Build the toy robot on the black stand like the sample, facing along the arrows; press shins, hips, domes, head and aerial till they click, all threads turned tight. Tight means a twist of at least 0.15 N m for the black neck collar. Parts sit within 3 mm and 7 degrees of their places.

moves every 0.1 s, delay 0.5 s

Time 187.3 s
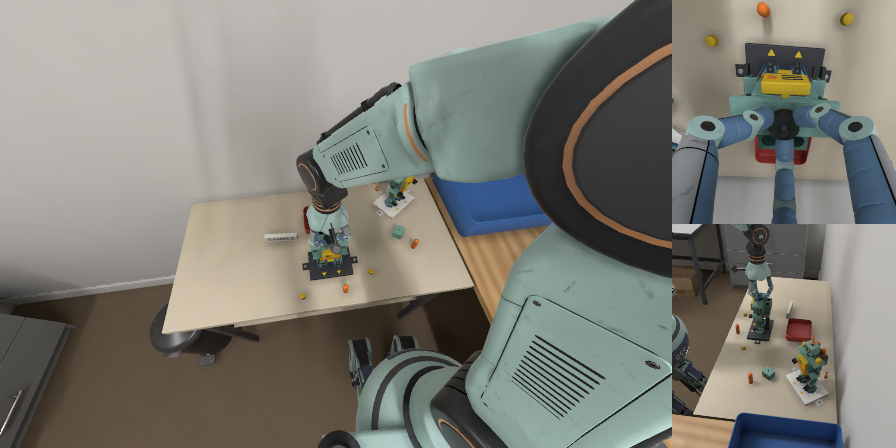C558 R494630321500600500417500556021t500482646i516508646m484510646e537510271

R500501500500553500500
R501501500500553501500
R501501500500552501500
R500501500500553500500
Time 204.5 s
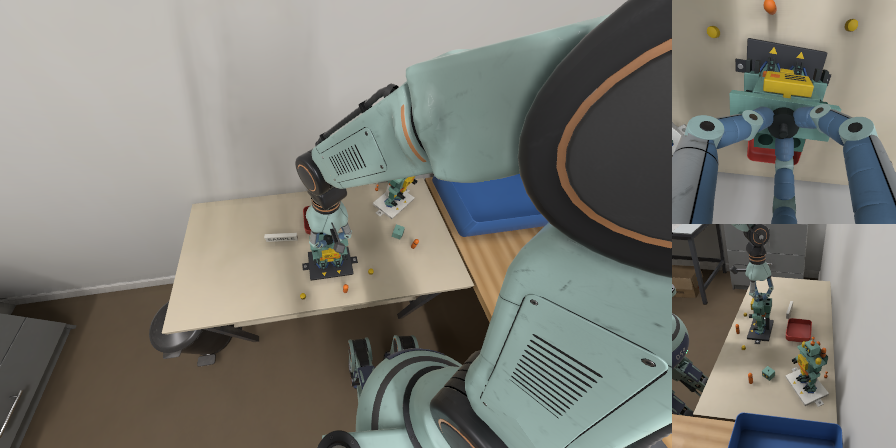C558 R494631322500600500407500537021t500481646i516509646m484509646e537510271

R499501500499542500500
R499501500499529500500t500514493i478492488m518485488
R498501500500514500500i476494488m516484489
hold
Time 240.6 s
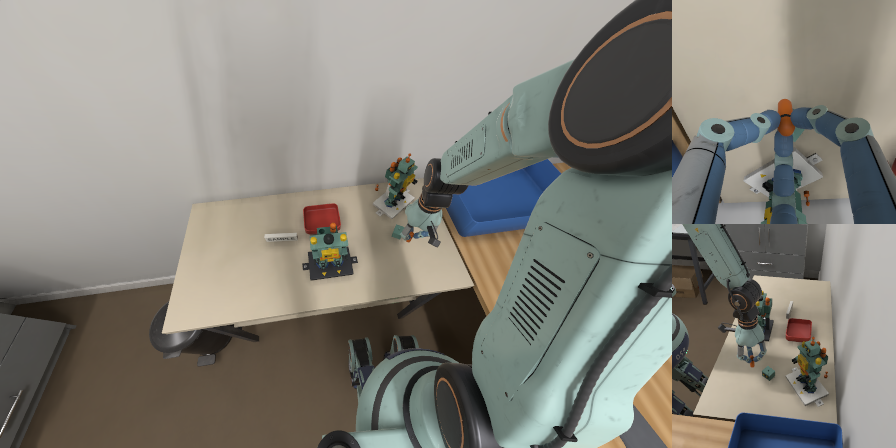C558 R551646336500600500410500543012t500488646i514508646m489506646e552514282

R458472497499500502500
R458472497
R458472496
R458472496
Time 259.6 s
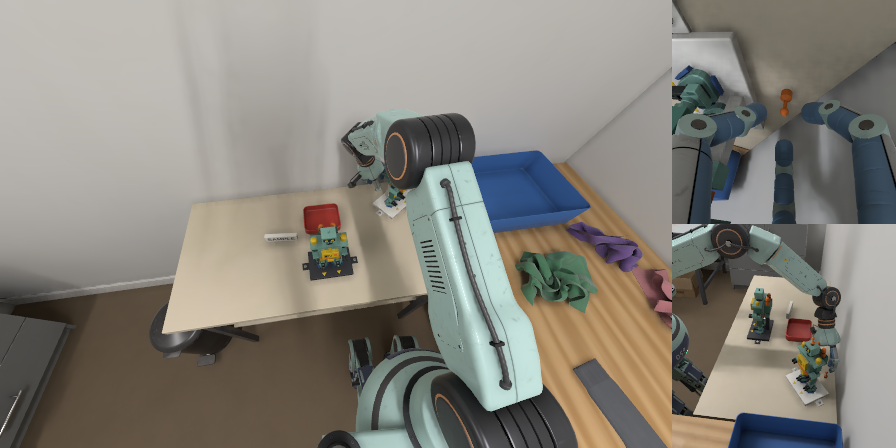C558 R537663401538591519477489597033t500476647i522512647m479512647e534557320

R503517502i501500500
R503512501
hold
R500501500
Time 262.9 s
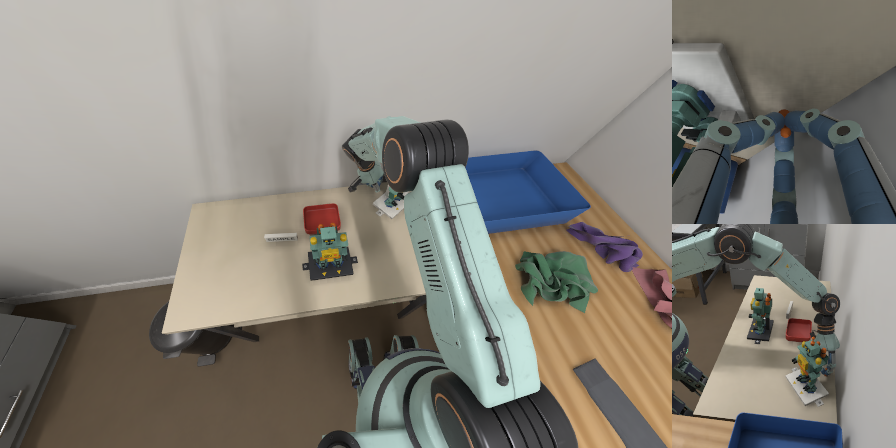C558 R537667401537591520477489597000t500492646i508505646m495503646e533557320

R478474459497500506500
R478474458497499506500i490492493m504499498
R478474458497499506500i490494494m507498496
R478474459497500506500
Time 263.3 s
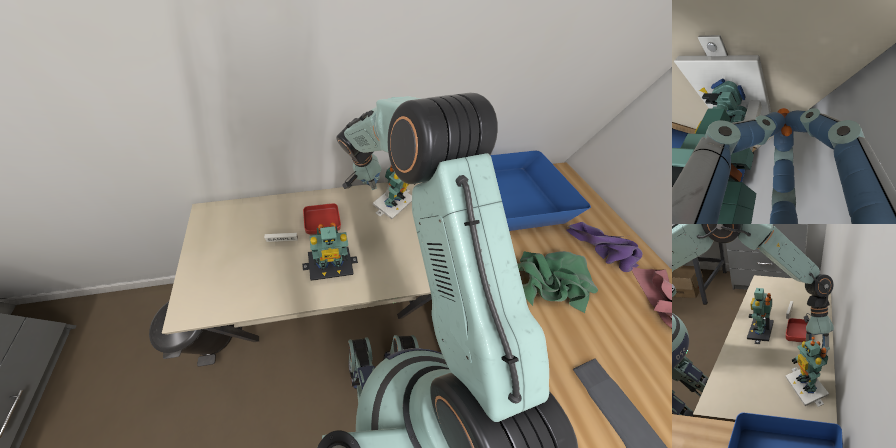C558 R528652386531593518477489597000t500493646i509505646m497501645e533540309

R478474458497500506500
R478474458497500506500
R477474458497500506500
R477473459497500507500
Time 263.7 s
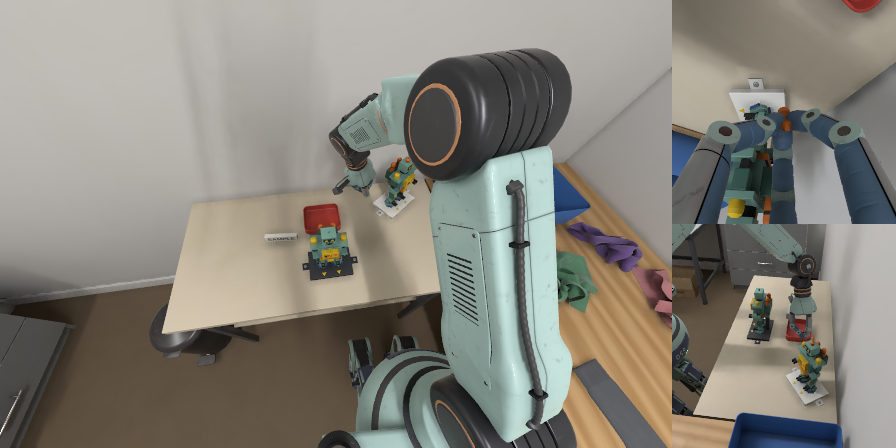C558 R519640368523596516477489597000t500493646i509506646m498500644e533526296

R478474459497500507500
R478474459497499506500
R478475459497499506500
R479476461497500506500
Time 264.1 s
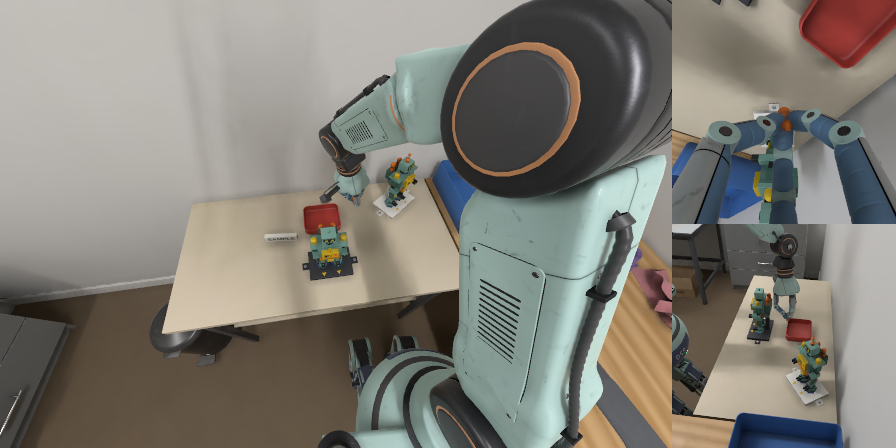C558 R511630352516598514477490597000t500493646i509506647m498500644e536515281

R483484469497500505500
R489498480
R494507491499500501500
R497505497499500501500
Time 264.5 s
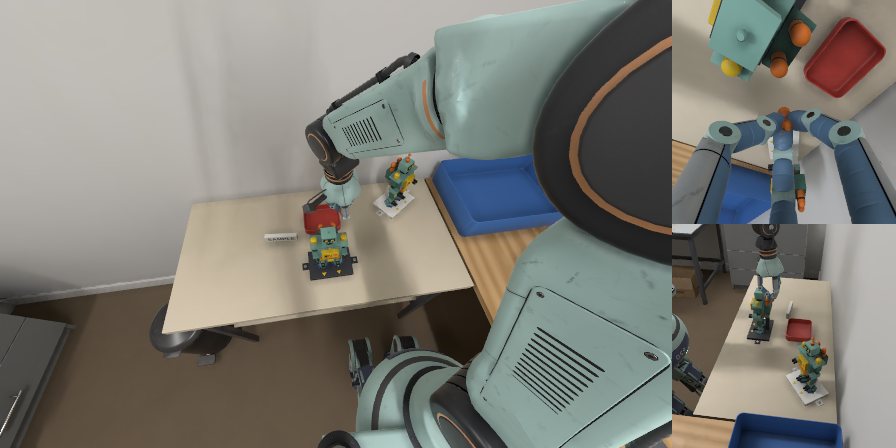C558 R500617332505599510477491597000t500493646i509506647m498500644e541508266

hold
hold
R500500500
R501500500499500502500
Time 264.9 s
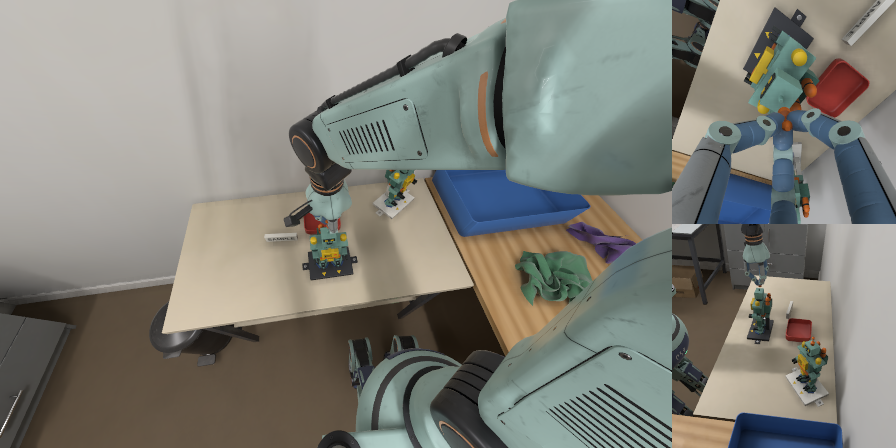C558 R495615322501600508478492597000t500493646i509506647m498500644e544506261

R502500501497499506500
R503501502496499508500
R503501502496500509500
R502501501497500507500
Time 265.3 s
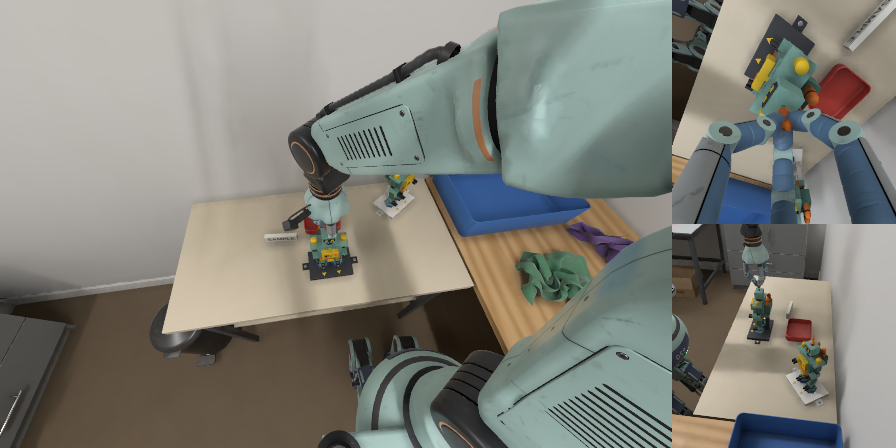C558 R495615322500600508478493597000t500493646i509506647m498500644e544506261

hold
hold
hold
R501500500499500500500
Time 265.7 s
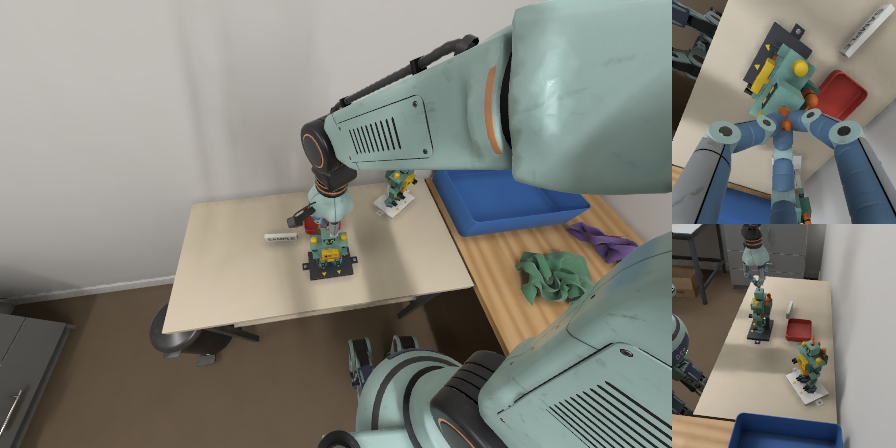C558 R495615322492600503478495597000t500493646i509506647m498500644e545506261

R501501501
R501503501499500500500
R500504500
R500504500
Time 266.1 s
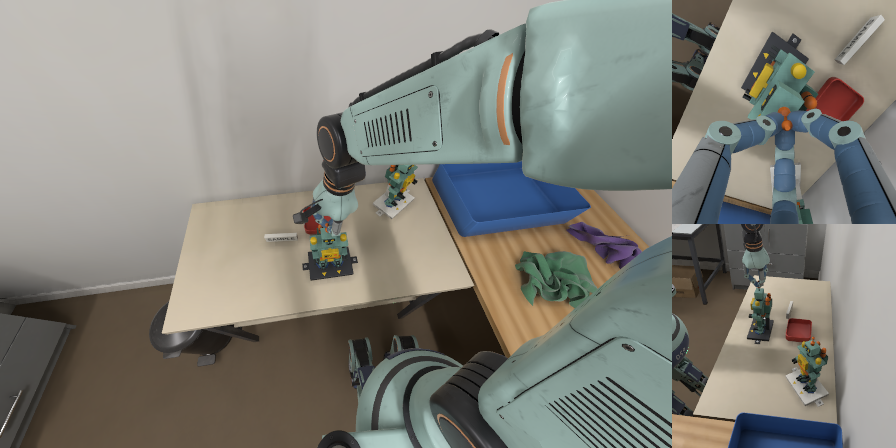C558 R496615322487599501478496597000t500493646i509506647m499502644e546506261

R500504500
R500503500
hold
hold
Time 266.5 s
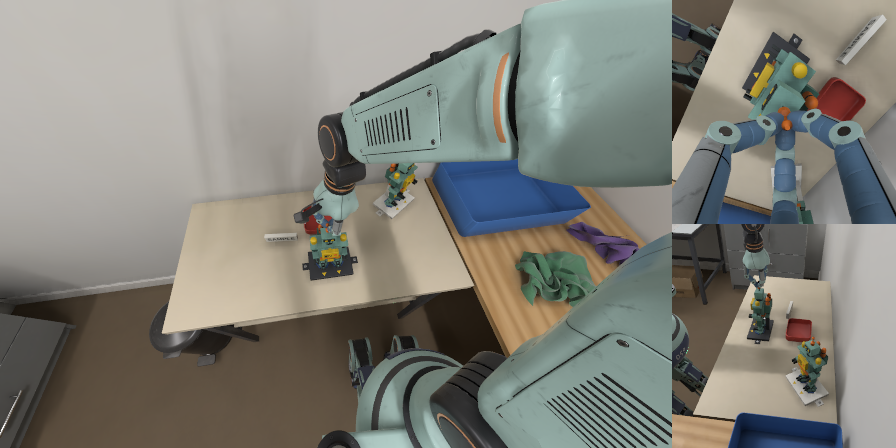C558 R496616322487599500478497597000t500493646i509506647m499502644e545506262

hold
Rt500503498i495497497m503498498
Rt500501500i499500500m500499500
Rt500498500i502501500m498501500
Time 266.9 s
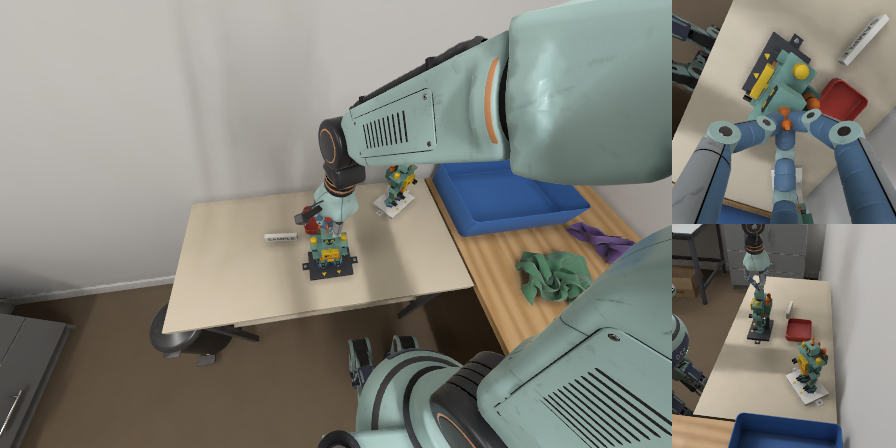C558 R496618322487599500478497597000t500493646i509506647m499502644e545506263

Rt500496500i504502500m496502500
Rt500491500i509504500m489506501
Rt500491500i507503500m488506502
Ri504501500m489505502
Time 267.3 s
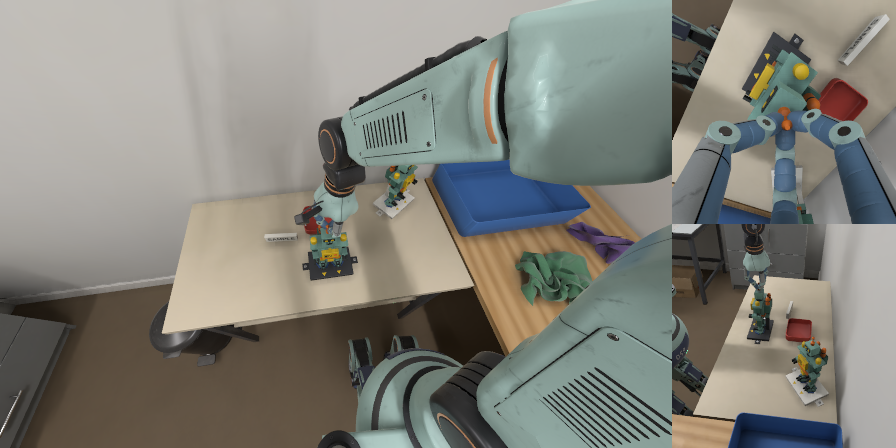C558 R496618322487599500478497597000t500492646i509506647m499502644e545506263

Rm493503502
R499501499500499498500
R497501498500499495500t500499501
R496501498500499492500
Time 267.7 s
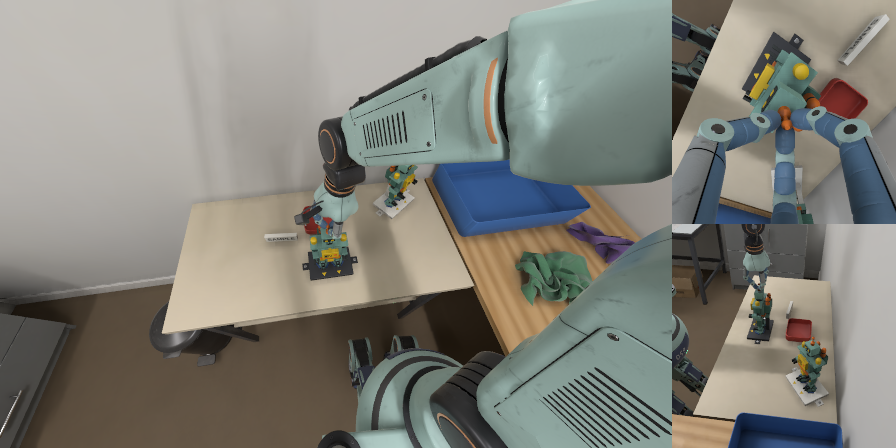C558 R496618322487599500478497597017t500483646i516510647m489507645e545506263

R495501499500499491500
R496501500500500493500
hold
R500500500
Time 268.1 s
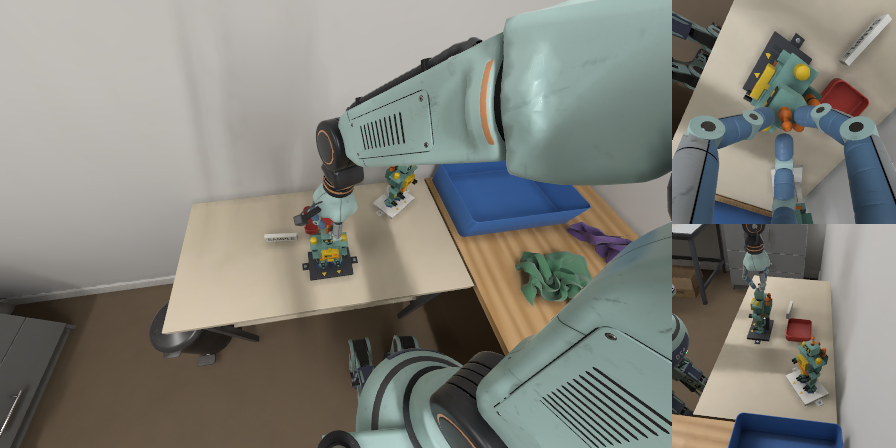C558 R495618322492600500477499597022t500481646i517509647m484509646e544507263

hold
hold
Rt500506500i496498500m504498500
hold
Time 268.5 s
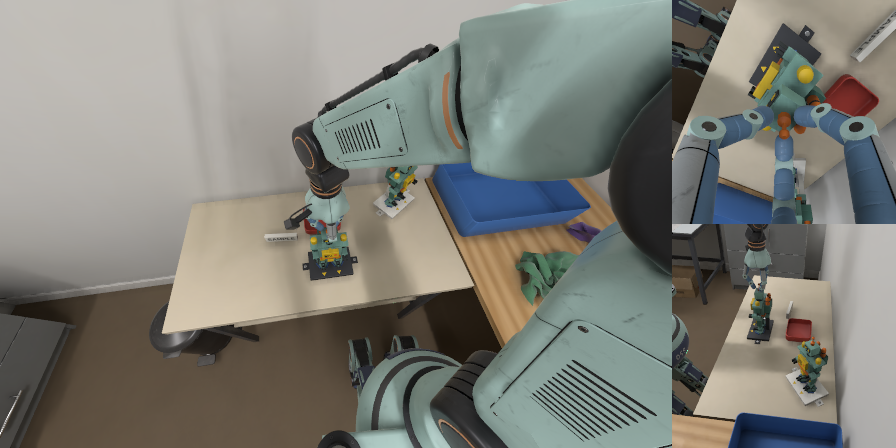C558 R494618322500600500476500597022t500481647i517509647m484509646e541508266

Rt500506500i496498500m504498500
Rt500506500i495497500m504498500
Rt500506500m504498500
Rt500506500i495497500m504497500
Rt500501499i495497500m504497500
